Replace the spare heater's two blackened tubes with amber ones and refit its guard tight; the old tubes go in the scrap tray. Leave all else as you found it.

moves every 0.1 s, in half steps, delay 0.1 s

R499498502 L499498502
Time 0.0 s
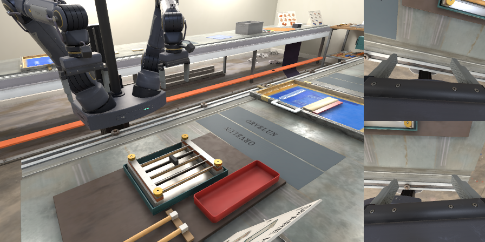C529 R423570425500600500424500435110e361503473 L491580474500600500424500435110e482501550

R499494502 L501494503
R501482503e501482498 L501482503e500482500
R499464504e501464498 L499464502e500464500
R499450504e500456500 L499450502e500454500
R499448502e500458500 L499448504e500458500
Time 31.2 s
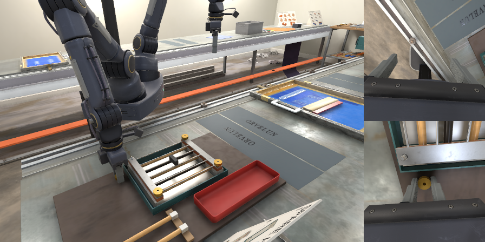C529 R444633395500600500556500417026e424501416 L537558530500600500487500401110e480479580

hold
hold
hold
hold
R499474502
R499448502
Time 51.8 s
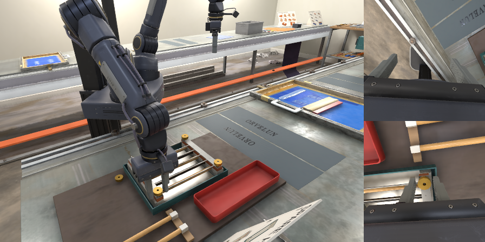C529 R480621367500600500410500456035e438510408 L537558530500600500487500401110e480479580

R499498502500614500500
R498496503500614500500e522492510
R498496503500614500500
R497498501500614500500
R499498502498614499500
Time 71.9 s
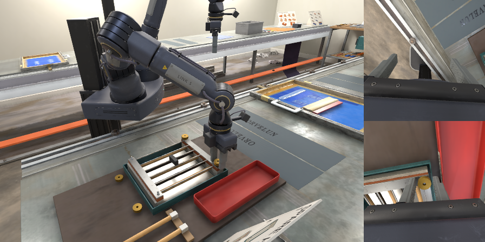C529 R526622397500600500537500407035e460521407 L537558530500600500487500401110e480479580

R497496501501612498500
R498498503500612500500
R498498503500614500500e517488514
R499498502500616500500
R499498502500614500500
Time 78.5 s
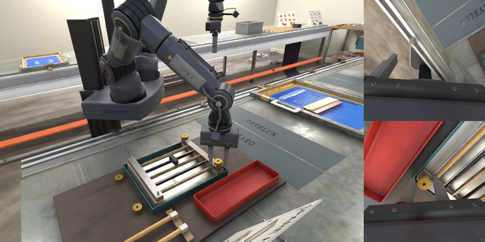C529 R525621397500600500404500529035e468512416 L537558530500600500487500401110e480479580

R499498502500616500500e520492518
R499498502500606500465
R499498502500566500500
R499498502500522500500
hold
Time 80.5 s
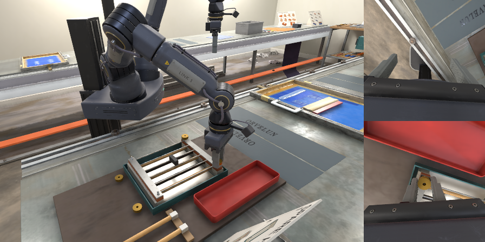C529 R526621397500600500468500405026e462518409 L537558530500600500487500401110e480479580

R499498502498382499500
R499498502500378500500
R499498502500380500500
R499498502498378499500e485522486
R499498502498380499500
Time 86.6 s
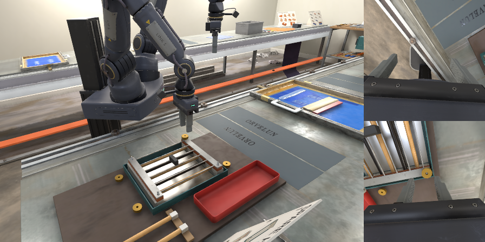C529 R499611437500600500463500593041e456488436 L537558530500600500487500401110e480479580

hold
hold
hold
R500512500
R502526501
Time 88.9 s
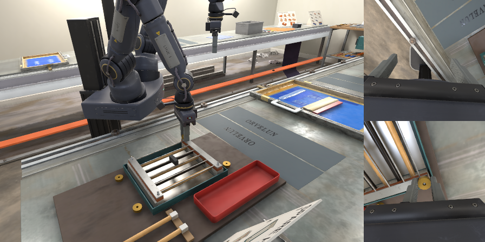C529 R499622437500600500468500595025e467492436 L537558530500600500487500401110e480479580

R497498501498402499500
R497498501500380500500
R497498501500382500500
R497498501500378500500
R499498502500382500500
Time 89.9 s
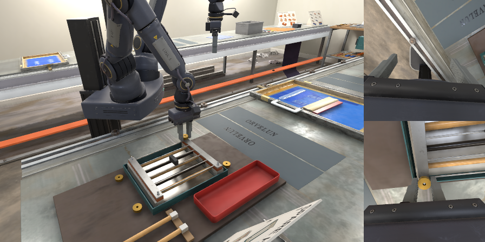C529 R499622437500600500422500437025e460496426 L537558530500600500487500401110e480479580

R499498502500380500500e484516477
R499498502500382500500
R499498502500378500500
R499498502500382500500
R499498502500380500500e485518476
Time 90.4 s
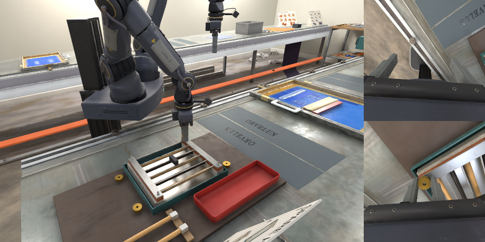C529 R499622437500600500523500403025e456500421 L537558530500600500487500401110e480479580

R499498502500380500500
R499498502500380500500
R499498502500380500500
R499498502500380500500e486518481
R499498502500378500500
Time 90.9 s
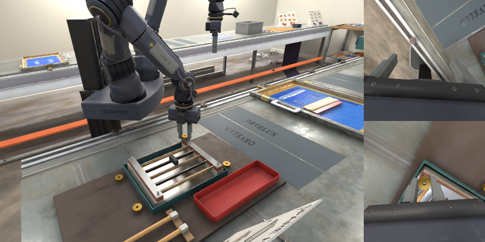C529 R499622437500600500597500477025e453504416 L537558530500600500487500401110e480479580

R499498502500390500510
R497498501500428500500
hold
hold
R498500503500508500500
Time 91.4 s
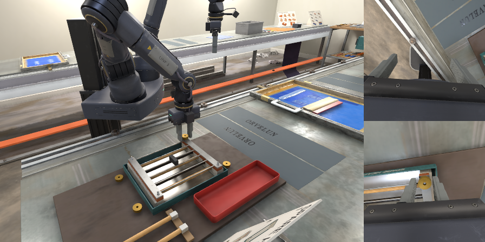C529 R499622437500600500586500551035e450507413 L537558530500600500487500401110e480479580

R498500503500548500500e504498501
R499498502500590500500
R499498502500612500500
R499498502500616500500
R499498502500616500500e509486515
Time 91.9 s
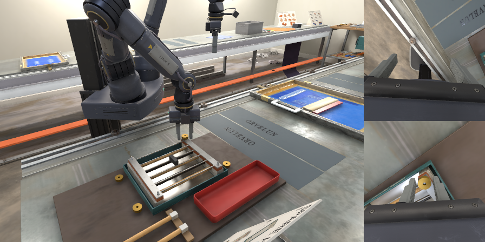C529 R499622437500600500599500488035e453504416 L537558530500600500487500401110e480479580

R499498502500616500500
R499498502500614500500
R499498502500614500500e512486515
R498498503500616500500
R498498503500612500500
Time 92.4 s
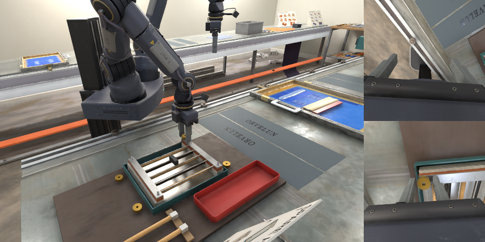C529 R499622437500600500545500411035e455501420 L537558530500600500487500401110e480479580

R499498502500614500500
R499498502500614500500e512490515
R497498501500616500500
R497498501500614500500
R499498502500614500500
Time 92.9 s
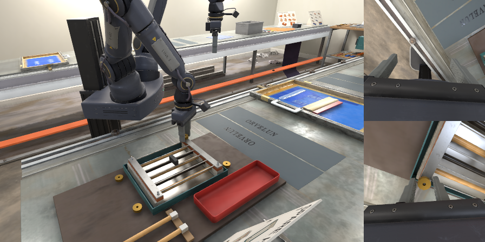C529 R499622437500600500435500424035e460496426 L537558530500600500487500401110e480479580

R499498502500614500500e514490519
R499498502500612500500
R499498502500616500500
R499498502500614500500
R499498502500614500500e515492521
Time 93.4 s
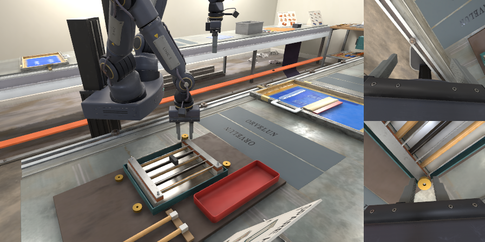C529 R499622437500600500400500509035e463494431 L537558530500600500487500401110e480479580

R499498502500612500500
R497498501500606500465
R498498503498566499500
R498500503498522499500
hold
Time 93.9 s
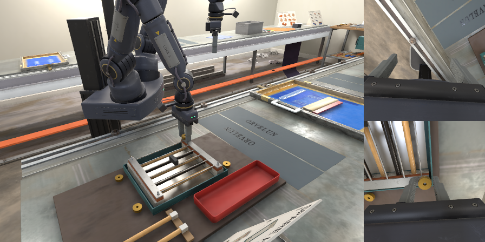C529 R499622437500600500449500586032e467491437 L537558530500600500487500401110e480479580

hold
hold
R497498501500492500500
R497498501500450500500e489506481
R497498501500406500500
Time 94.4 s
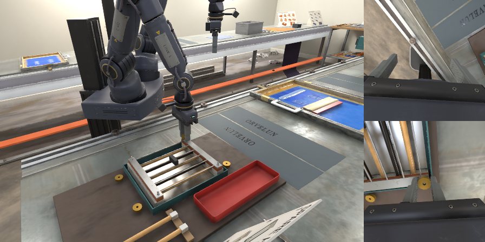C529 R499622437500600500444500583025e466492436 L537558530500600500487500401110e480479580

R497498501500384500500
R497498501500380500500
R497498501499380502500
R497498501499382502500e482514472
R498498499500378500500
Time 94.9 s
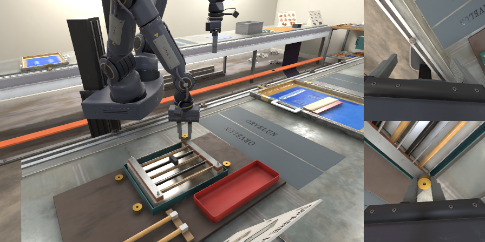C529 R499622437500600500400500501025e463494430 L537558530500600500487500401110e480479580

R498498499500378500500
R498498499498382499500
R500498500498382499500
R500498500500380500500e486516477
R499498502500380500500
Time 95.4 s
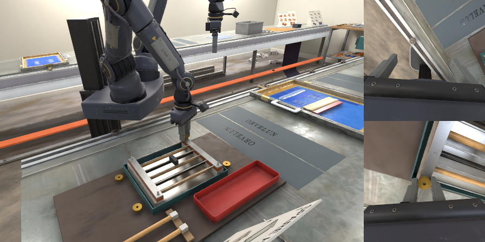C529 R499622437500600500466500406025e457498423 L537558530500600500487500401110e480479580

R499498502498380499500
R499498502498378499500e488518478
R499498502498378499500
R499498502498382499500
R499498502498380499500
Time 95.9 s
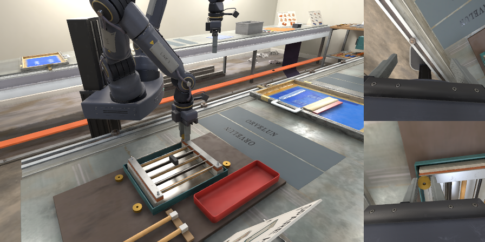C529 R499622437500600500570500429025e454502417 L537558530500600500487500401110e480479580

R499500502500382500500e487520480
R499500502500382500500
R499498502500382500500
R499498502500380500500
R498498503500388500510e488520482
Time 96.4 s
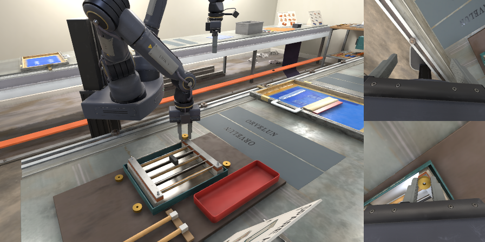C529 R499622437500600500595500532025e451506413 L537558530500600500487500401110e480479580

R498500503500432500500
R496500502500474500500
hold
hold
R499498502
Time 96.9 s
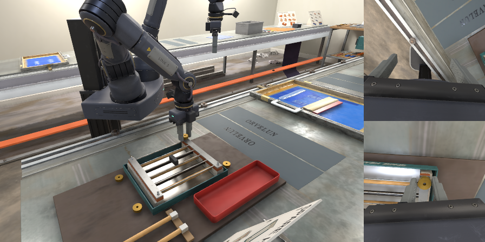C529 R499622437500600500573500568035e449508412 L537558530500600500487500401110e480479580

hold
hold
R499498502500548500500
R499498502500594500500
R499498502498612499500e510484514
R499498502498614499500
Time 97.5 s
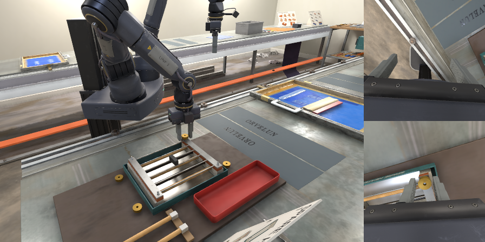C529 R499622437500600500595500530035e451506413 L537558530500600500487500401110e480479580

R499498502500618500500
R499498502501616498500
R499498502500614500500e510486514
R498498503500616500500
R499498502500614500500
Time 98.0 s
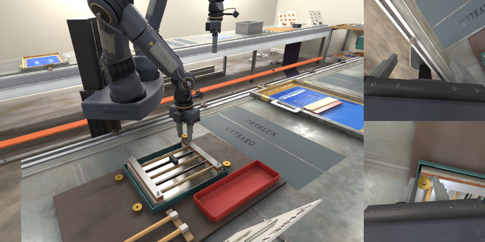C529 R499622437500600500563500422035e454501419 L537558530500600500487500401110e480479580

R499498502500612500500
R499498502500612500500e512490515
R497498501500616500500
R497498501500614500500
R499498502500614500500
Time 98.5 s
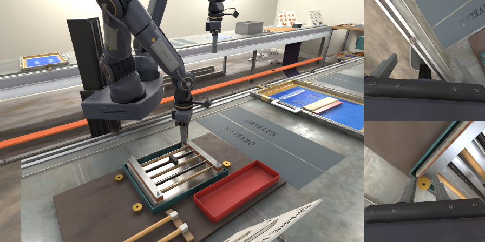C529 R499622437500600500472500404035e457498423 L537558530500600500487500401110e480479580

R498498503500614500500e513490516
R499498502501616498500
R497498501500614500500
R499498502500614500500
R499498502500614500500e516492520
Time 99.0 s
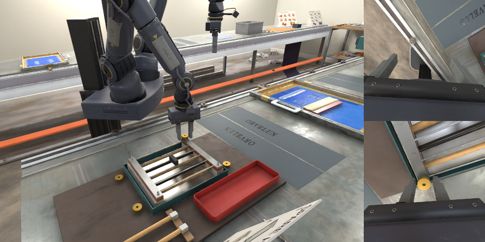C529 R499622437500600500401500488035e462494429 L537558530500600500487500401110e480479580

R499500502500616500500
R499500502500614500500
R498498503498606499465
R498498503498568499500e507496512
R499498502500524500500
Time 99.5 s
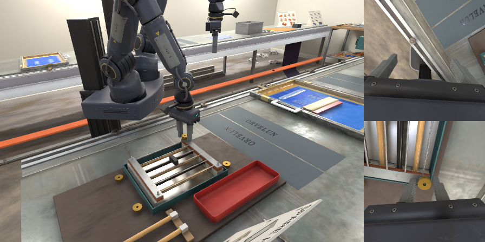C529 R499622437500600500429500570035e466492435 L537558530500600500487500401110e480479580

hold
hold
hold
R499498502500492500500
R499498502500450500500
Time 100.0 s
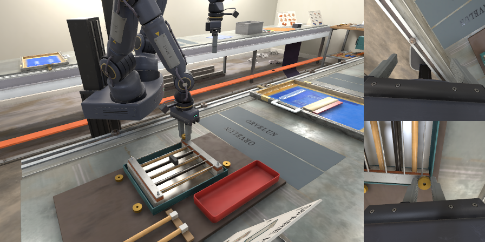C529 R499622437500600500432500573025e465492434 L537558530500600500487500401110e480479580

R499498502500406500500
R497498501500384500500
R497498501500382500500
R499498502500380500500
R499498502500378500500e482514472
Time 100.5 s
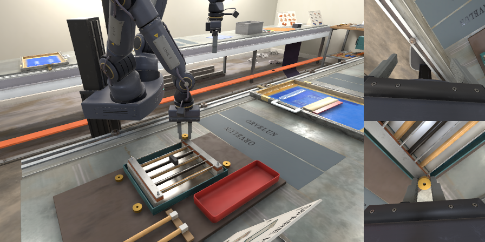C529 R499622437500600500400500491025e462494430 L537558530500600500487500401110e480479580

R499498502500382500500
R499498502500382500500
R499498502500382500500
R499498502500380500500
R497498501500378500500e483516475
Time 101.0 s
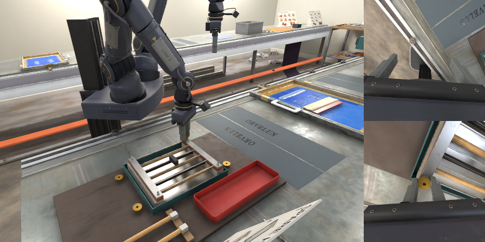C529 R499622437500600500464500407025e458497424 L537558530500600500487500401110e480479580

R497498501500380500500
R497498501500380500500
R499498502500380500500
R499498502500382500500e485518479
R499498502500380500500
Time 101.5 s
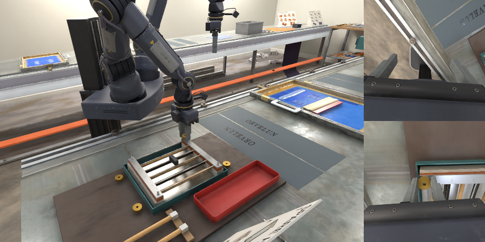C529 R499622437500600500576500435025e454502417 L537558530500600500487500401110e480479580

R497498501500378500500
R497498501500380500500
R497498501500382500500e486520481
R497498501498382499500
R497498501498378499500
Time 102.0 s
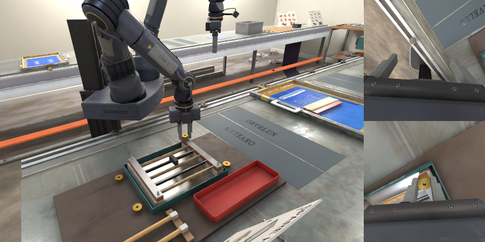C529 R499621437500600500591500540025e450507413 L537558530500600500487500401110e480479580

R499498502500388500510e489518483
R499498502500430500500
hold
R497498501500496500500
hold
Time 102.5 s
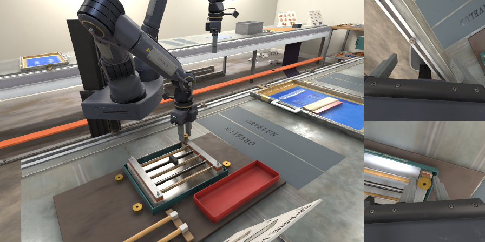C529 R499621437500600500558500582035e448509411 L537558530500600500487500401110e480479580

hold
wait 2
R499498502500548500500
R499498502500596500500
R501498503500616500500e513486513
R498498503500616500500
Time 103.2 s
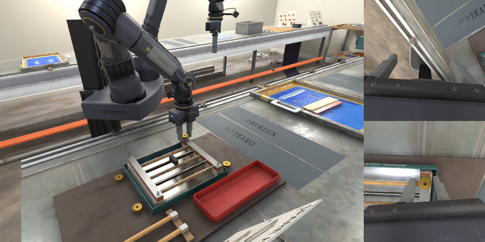C529 R499621437500600500588500548035e450506413 L537558530500600500487500401110e480479580

R499498502500614500500
R499498502500616500500e512486515
R499498502500614500500
R496498502500614500500
R499498502500614500500e513486516
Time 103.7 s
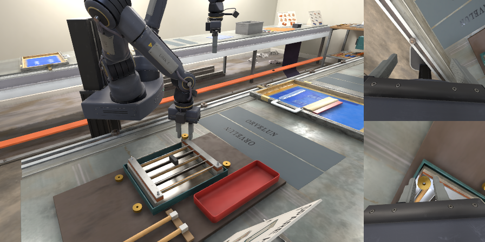C529 R499621437500600500590500456035e453503416 L537558530500600500487500401110e480479580

R499498502500612500500
R499498502500614500500
R498498503500614500500e513490516
R499498502500614500500
R497498501500614500500
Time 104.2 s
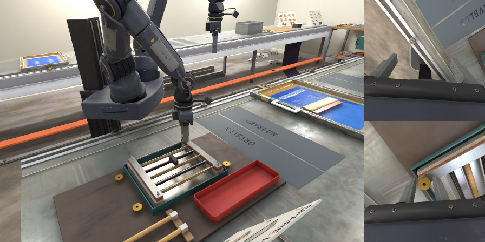C529 R499621437500600500504500400035e456499421 L537558530500600500487500401110e480479580

R499498502500614500500
R498498503500616500500
R499498502500614500500e511492517
R499498502500616500500
R497500501501614498500
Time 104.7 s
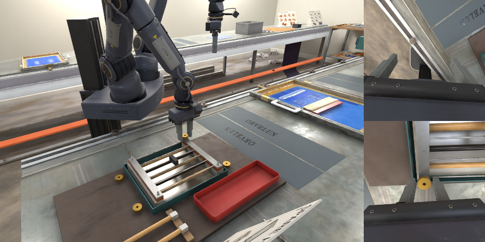C529 R499621437500600500414500449035e460496427 L537558530500600500487500401110e480479580

R499498502501616498500
R499498502500614500500
R499498502500606500465e515492517
R499498502500566500500
R497500501500524500500
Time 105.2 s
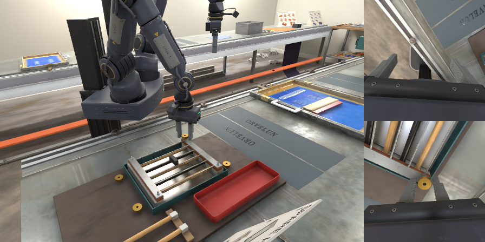C529 R499621437500600500413500549035e464493433 L537558530500600500487500401110e480479580

hold
hold
R499498502
R499498502500492500500
R499498502500450500500
